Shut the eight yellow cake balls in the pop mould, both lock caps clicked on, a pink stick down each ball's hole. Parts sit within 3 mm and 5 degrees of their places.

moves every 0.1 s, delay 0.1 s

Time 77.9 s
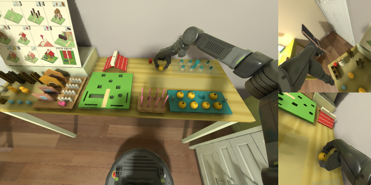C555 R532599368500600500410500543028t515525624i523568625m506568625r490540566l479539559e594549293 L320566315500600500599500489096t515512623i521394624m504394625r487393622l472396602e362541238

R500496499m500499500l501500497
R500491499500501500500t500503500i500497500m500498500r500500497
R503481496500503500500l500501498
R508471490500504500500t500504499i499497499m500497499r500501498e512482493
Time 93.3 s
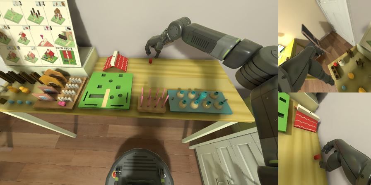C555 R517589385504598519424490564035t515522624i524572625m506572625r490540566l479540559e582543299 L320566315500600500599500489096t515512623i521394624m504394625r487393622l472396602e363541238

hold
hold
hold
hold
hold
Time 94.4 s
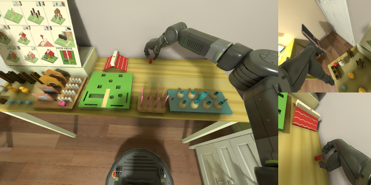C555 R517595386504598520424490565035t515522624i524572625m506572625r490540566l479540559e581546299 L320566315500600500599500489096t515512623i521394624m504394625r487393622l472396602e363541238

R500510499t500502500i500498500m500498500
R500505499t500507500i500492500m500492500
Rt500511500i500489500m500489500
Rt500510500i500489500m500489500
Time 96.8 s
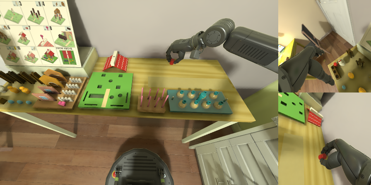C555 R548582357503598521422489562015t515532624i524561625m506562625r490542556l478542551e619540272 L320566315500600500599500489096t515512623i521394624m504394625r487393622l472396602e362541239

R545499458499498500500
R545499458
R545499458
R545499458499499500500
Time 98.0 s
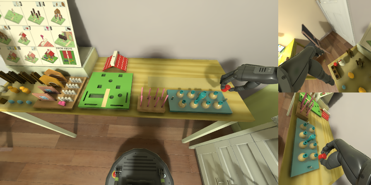C555 R598581310502598521419489558015t515532624i524561625m506562625r489543556l478542551e636546214 L320566316500600500599500489096t515512623i521394624m504394625r487393622l472396602e362541239

R508509493
R503506498
hold
hold
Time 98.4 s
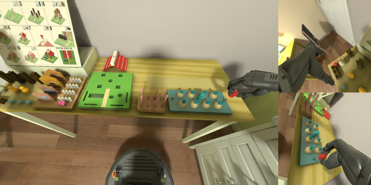C555 R600584308502598520419490558015t515532624i524561625m506562625r489543556l478542551e636547212 L320566316500600500599500489096t515512623i521394624m504394625r487393622l472396602e362541239

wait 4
R499500501
hold
hold
hold
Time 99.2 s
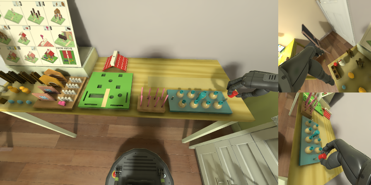C555 R600584309502598520419490558015t515532624i524561625m506562625r489543556l478542551e636547212 L320566316500600500599500489096t515512623i521394624m504394625r487393622l472396602e362541239

R501505499498500500500
R501510499497500500500
R500513499497500500500
R500512499498500500500
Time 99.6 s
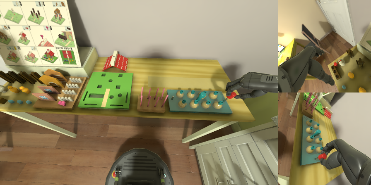C555 R600588308502599517419492558015t515532624i524561625m506562625r489543556l478542551e636547213 L320566316500600500599500489096t515512623i521394624m504394625r487393622l472396602e362541239

R500511499
R501512499
R501512500
R501511500
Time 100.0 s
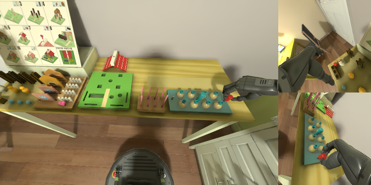C555 R600592308502599516419492558015t515532624i524561625m506562625r489543556l478542551e636546213 L320566316500600500599500489096t515512623i521394624m504394625r487393622l472396602e362541239

R500507500
hold
hold
hold
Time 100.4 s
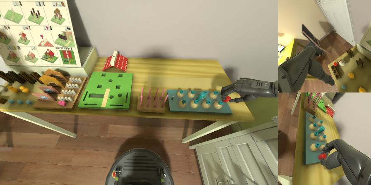C555 R600594308502599516419492558015t515532624i524561625m506562625r489543556l478542551e636546213 L320566316500600500599500489096t515512623i521394624m504394625r487393622l472396602e362541239

Rt502519493i498491497m499491496r500500501
Rt504531486i497485494m499485493l500500501
R500501499t504535483i497482493m499483492
R500503500t504534484r500501499l500500499
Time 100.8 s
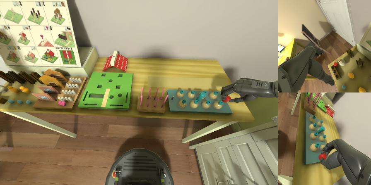C555 R600594308502599516419492558013t515533623i524561625m506561625r490542557l478542552e636546213 L320566316500600500599500489096t515512623i521394624m504394625r487393622l472396602e362541239

R500506500l500500499
R500508500
R500510500
R500512500
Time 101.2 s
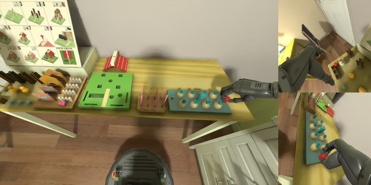C555 R600595309502598517419492559012t515533623i524560625m505561624r490543556l478542551e636546214 L320566316500600500599500489096t515512623i521394624m504394625r487393622l472396602e362541240

R501513500
hold
hold
hold
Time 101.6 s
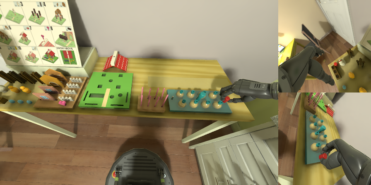C555 R600595309502598518419491559012t515533623i524559625m505561624r490543556l478542551e636546214 L320566316500600500599500489096t515512623i521394624m504394625r487393622l472396602e363541240

R501505500
R501499500
R500498500
R500498500
R500498500
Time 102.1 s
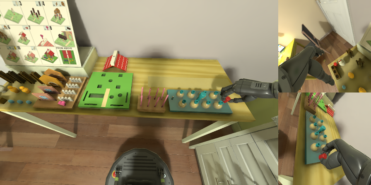C555 R600595308502599516419492558012t515533624i524559625m505561625r490543556l478542551e636546213 L320565316500600500599500489096t515512623i521394624m504394625r487393622l472396602e362541239

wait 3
Lr500502500
Li501500500m501500500r500520501l501508504
Li502500500r501552487l503537506
Li502500500m502500500r502563457l507561486
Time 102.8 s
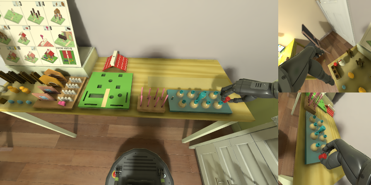C555 R600595308502599516419492558012t515533624i524559625m505561625r490543556l478542551e636546213 L320566316500600500599500489096t515512623i522395624m505394625r488417622l473408608e362541239

Lr502543447l506555457
Lr502515460l504527453
Lr501501486l501504471
Lr500500498l500499493
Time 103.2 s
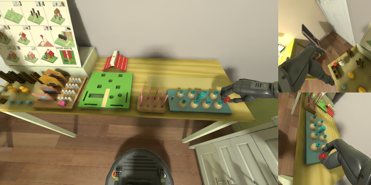C555 R600595308502599516419492558012t515533624i524559625m505561625r490543556l478542551e636546213 L320566316500600500599500489096t515512623i523394624m506394625r490460569l479461561e362541239

Rt503526489i497488495m500487494 Lt500498501i501506501m500503500r500499497l501499497
Rt501509497i499496498m500495498 Lt500492501i501511501m500508500
R500499500t500499500i500501500m500501500 Lt500489501i500514501m500512500
Rt500499500i500501500m500501500 Lt500488501i500512500m500512500r500500499
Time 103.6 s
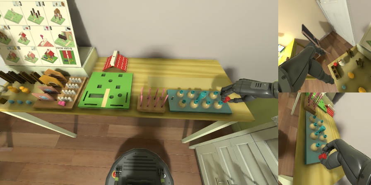C555 R600595308502599516419492558015t515532624i524561625m505562625r490543556l478542551e636546213 L320566316500600500599500489087t515505624i524405626m506401625r490459566l479461560e362541239

Rt500499500i500502500m500502500 Lt500488500i500511500m500512500
R501493499t500499500i500502500m500502500 Lt500488500i500511500m500512500
R501485499t500495500i500506500m500506500r500499501l500499501 Lt500488500i500512500m500512500
R501470500t500492500i500507500m500507500r500500503l500500503 Lt500488500i500512500m500512500
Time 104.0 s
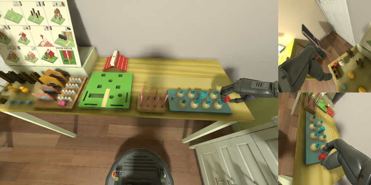C555 R600591308502599516419492558023t515528624i524565625m505567625r490543557l477541551e636546213 L320566316500600500599500489054t515489625i524422626m506418625r490460566l479461559e362541239

R500457500t500494500m501505500r500499505l501499504 Lt500489500i500505500m500512500
R500445500t500498500i499503500r500497505l502497504 L498503500500498500500t500491500i500504500m500505500
R500441499r500498505l501498505 L495508500500496500500t500498500i500502500m500504500
R500442500r500499504 L491517500500492500500t500498500
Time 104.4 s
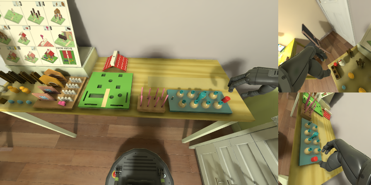C555 R600574308502599517419492558031t515524624i524569625m506570625r490540562l479539556e636546215 L319567316500600500600500492038t515480625i524427626m506426625r490460566l479461559e362541240

R500447500l500501503 L488525501500489500500t500495499i500504499m500505499r500500499
R500461500r500500502l500500502 L487534501500488500500t500498500i500501500m500501500r500501500
R500475500r500500502 L488538501500489500500r500501500
R501488500 L491538500500493500500r500500501
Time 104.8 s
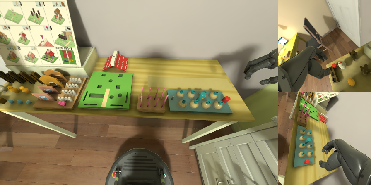C555 R600558308502599516419492558031t515524624i523569625m506570625r490540565l478539560e636544221 L314579316500600500600500506034t515478624i524429625m506429625r490460566l479461559e363542242

R501495499l501500500 L495534500i500499500
L498526499r500499500
L499517499
L500507499
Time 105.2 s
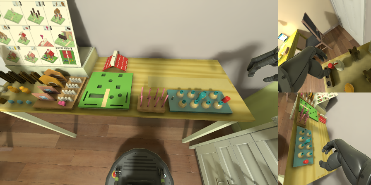C555 R600557308502599516419492558031t515524624i523569625m506570625r490540566l479539560e636544221 L313590316500600500600500509035t515478625i524428625m506429625r490460566l479461559e363544243

hold
hold
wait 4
L501502500
L501506500
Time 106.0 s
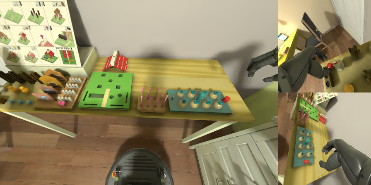C555 R600557308502599516419492558031t515524624i523569625m506570625r490540566l479539560e636544221 L313591316500600500600500509035t515478625i524428625m506429625r490460566l479461559e363544242

L502513500
L502517499
L501516499
L500511499t500497500i500503500m500503500
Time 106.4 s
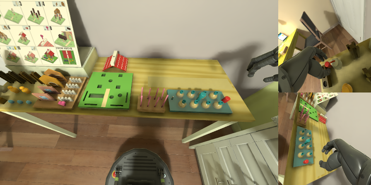C555 R600557308502599516419492558031t515524624i523569625m506570625r490540566l479539560e636544221 L313597316500600500600500508035t515478625i524428625m506429625r490460566l479461559e363545242

L500505500t500491500i500509500m500508500
Lt500488500i500512500m500512500
Lt500498500i500501500m500501500
Lt500493498i499503499m500503499r500500498l500500499
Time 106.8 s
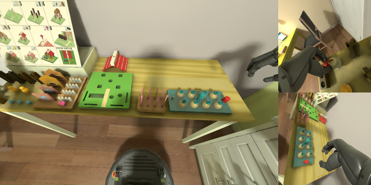C555 R600557308502599516419492558031t515524624i523569625m506570625r490540566l479539560e636544221 L313599316500600500600500509018t515470625i524437626m506437626r490460566l479461559e363545242

Lt501490497i499504499m500504498r500500497l500500497
Lt501487497i499507499m500507498
Lt501490497i499507498r500500497
Lr500500497l501500498
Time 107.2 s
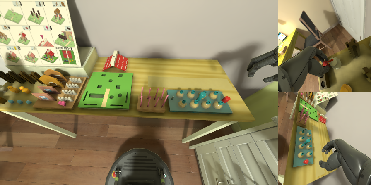C555 R600557308502599516419492558031t515524624i523569625m506570625r490540566l479539560e636544221 L313599316500600500600500508015t515467624i523437626m506438625r490460563l479460557e363545242

Ll501499498
L501496500i499505498r500500497l500499498
L501490500l500500498
L501477500500501500500r500500497l500500498
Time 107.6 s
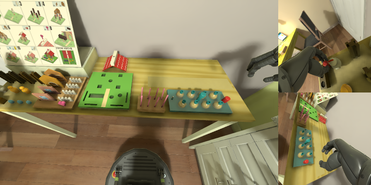C555 R600557308502599516419492558031t515524624i523569625m506570625r490540566l479539560e636544221 L313597316500600500600500509015t515467624i523437625m506438625r491460560l479460554e363545242

L500463500500502500500
L502451500500503500500r499499498l500499498e499490499
L505443500500504500500e500488501
L514446500500506500500e500490499
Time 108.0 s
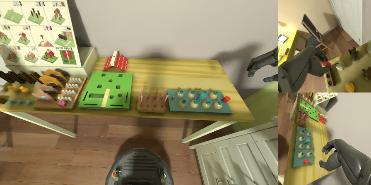C555 R600557308502599516419492558031t515524624i523569625m506570625r490540566l479539560e636544221 L314578317500600500600500504015t515467624i523437625m506438625r490459557l479459552e363542242

L524458500500508500500r500499499l500499499e499495495
L537473499500510500500
L548485499500513500500
L556492499500514500500r500498499
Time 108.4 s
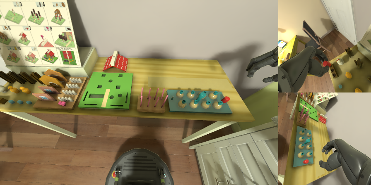C555 R600557308502599516419492558031t515524624i523569625m506570625r490540566l479539560e636544221 L326569317500600500600500492015t515467624i523437625m506438625r490458556l478458551e362542239

L560496499499515500500
L562497499499515499500
L563497499500515499500
L563497499500514499500
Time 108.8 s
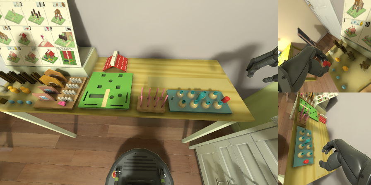C555 R600557308502599516419492558031t515524624i523569625m506570625r490540566l479539560e636544221 L352568316499600500596501471015t515467624i523437625m506438625r490457556l478458551e361543235

L562497499500514499500
R500499500 L563497500499515499500
L563497500499515499500
L563497500500515499500e503493517
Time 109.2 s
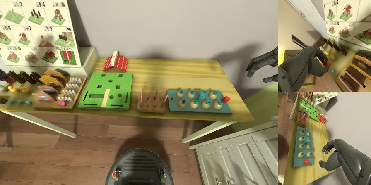C555 R600557308502599516419492558031t515524624i523569625m506570625r490540566l479539560e636544222 L373567316499600500589500455015t515467624i523437625m506438625r490457556l478458551e362542238

Re500500499 L562498499500514499500e504489518
L562497499500514499500
L562497499499514500500
L562497499499515500500
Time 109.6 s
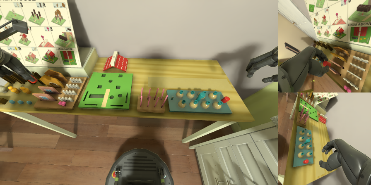C555 R600557308502599516419492558031t515524624i523569625m506570625r490540566l479539560e636544222 L397566316499600500579500439015t515467624i523437625m506438625r490457556l478458551e364538246

L562497499500515499500
Re500501500 L562497499500514499500e515483534
L561496498500514499500
L562496498500513500500
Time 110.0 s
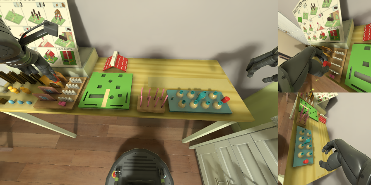C555 R600557308502599516419492558031t515524624i523569625m506570625r490540566l479539560e636544221 L420565316499600500567500425015t515467624i523437625m506438625r490457556l478458551e369532259

L562497498500512499500e529473538
L561497498500511499500e533462533
L561496497500511499500e539454528
L561496497500511500500e542462530
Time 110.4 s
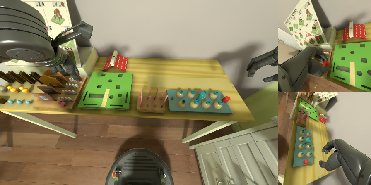C555 R600557308502599516419492558031t515524624i523569625m506570625r490540566l479539560e636544221 L444564315500600500554500416015t515467624i523437625m506438625r490457556l478458551e382519273

L560497497500510500500e545473532
L560497497500510499500e547480531
L561497497500510499500
L560496497500511499500t500490498i500505499
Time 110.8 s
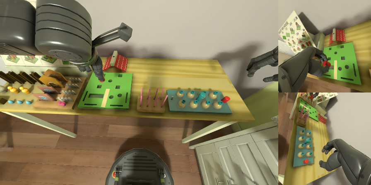C555 R600557308502599516419492558031t515524624i523569625m506570625r490540566l479539560e636544221 L467563314499600500543500410015t515467624i523437625m506438625r490457556l478458551e400509284

L561496497500511499500
L560497496500511499500e552491519
L561497496500511500500e555491516
L561496496500510500500e553493513
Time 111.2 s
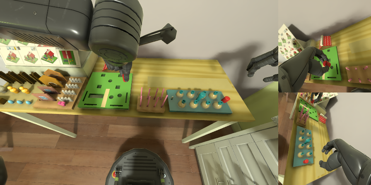C555 R600557308502599516419492558031t515524624i523569625m506570625r490540566l479539560e636544221 L491562313499600500529500404015t515467624i524437625m506438625r490457556l478458551e420506292

L560496497500510499500e553495509
L560497497500510499500
L560497497500511499500
L559498496500512499500
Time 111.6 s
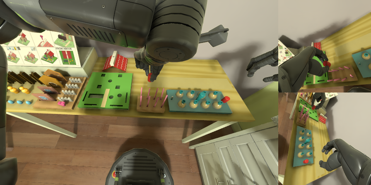C555 R600557308502599516419492558031t515524624i523569625m506570625r490540566l479539560e635544221 L515561312499600499516499401015t515467624i524437625m506438625r490457556l478458551e440505296

L557500496501513499500
L550511497501511499500
L540528498
L525543499e528528508
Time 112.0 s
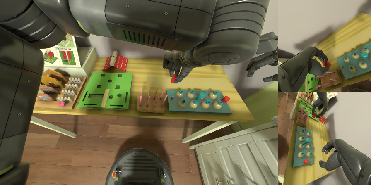C555 R599557308502599516419492558031t515524624i523569625m506570625r490540566l479539560e635544222 L534565311499600500502500400015t515467624i524437625m506438625r490457556l478458551e456509297

L511549499e518541513
L502543499e507541514
L498532499e504536511
L498516499e502523506
